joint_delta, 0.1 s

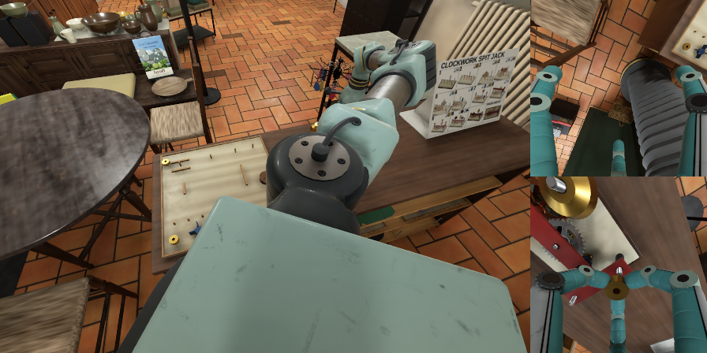R joints 89 114 -121 46 -89 81 -158, -25 -821 110, 0 1 -100, -45 -89 -1, 20, tips 0 -20 132, 16 7 132, -15 8 132. L joints 112 20 -94 91 -107 114 -56, 488 55 374, 0 0 -100, 0 -100 0, 142, tips 0 82 147, 71 -41 147, -71 -41 147. Torso joints 392. Base. Head -71 53. Camera 48 -74 658, 19 -57 -80, -95 -33 0

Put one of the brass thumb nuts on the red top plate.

R508496489489503499491485t500507496i491494494m508494495 L500501500502500500500500 B500500500
